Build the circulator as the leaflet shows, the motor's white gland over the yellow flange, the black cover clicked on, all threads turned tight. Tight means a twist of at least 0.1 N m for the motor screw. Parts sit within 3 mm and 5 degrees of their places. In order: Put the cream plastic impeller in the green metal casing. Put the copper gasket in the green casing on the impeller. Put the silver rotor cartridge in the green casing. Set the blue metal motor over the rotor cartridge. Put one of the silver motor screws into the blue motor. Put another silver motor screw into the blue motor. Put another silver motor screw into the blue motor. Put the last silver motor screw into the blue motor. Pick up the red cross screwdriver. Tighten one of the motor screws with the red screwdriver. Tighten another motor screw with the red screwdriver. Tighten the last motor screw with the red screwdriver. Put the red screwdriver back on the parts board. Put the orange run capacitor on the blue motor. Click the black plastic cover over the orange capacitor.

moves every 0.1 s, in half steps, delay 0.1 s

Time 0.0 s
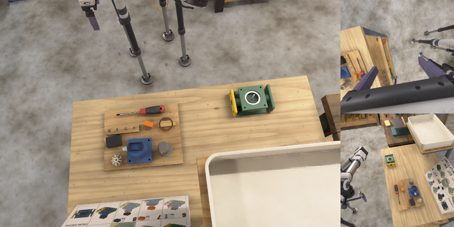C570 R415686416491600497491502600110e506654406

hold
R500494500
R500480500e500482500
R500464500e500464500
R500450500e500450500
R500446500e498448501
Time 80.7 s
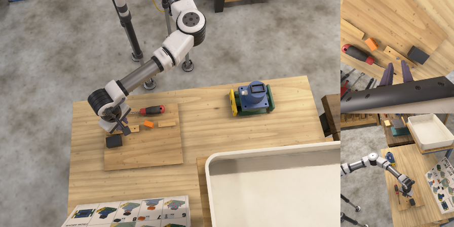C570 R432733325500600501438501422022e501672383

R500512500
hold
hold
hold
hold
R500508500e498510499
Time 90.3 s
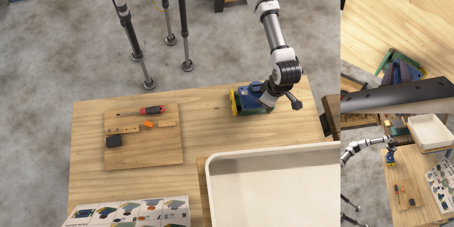C570 R568731341500600500436500424017e550671430

R503440497500506500500
R497428497500510500500
R485426498500514500500
R465436496500518500500
R444452494500520500500
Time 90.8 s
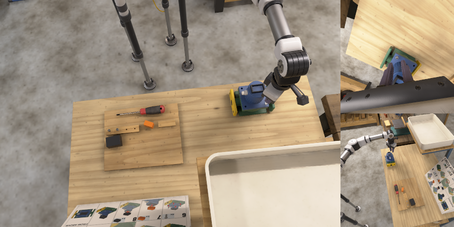C570 R566715340500600500429500429022e550663429

R419478489500520500500
R402496488500520500500
R389510485501520502500
R387514486501520502500e492516481
R385514487501520502500
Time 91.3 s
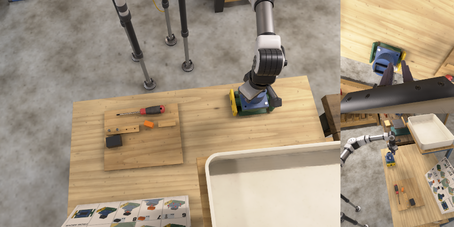C570 R543711337500600500418500443022e549662427

R385512487500520500500
R387514486500520500500
R387514484500520500500
R387514486501520502500
R385512487501522502500
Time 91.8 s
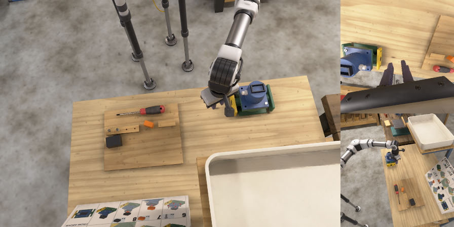C570 R514715334500600500409500458022e544664418

R387512486500520500500
R387514486500520500500
R387514486500520500500
R385512487500520500500
R385512487500520500500e448514447
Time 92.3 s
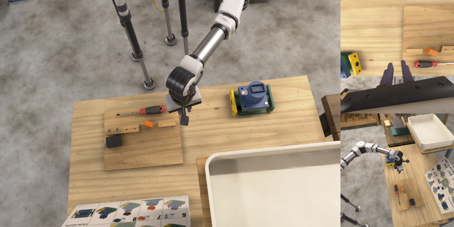C570 R486718331500600500403500476022e534665405

R387512486501520502500
R387514486501520502500
R387512486498520501500
R386514489498522501500
R387514486500520500500
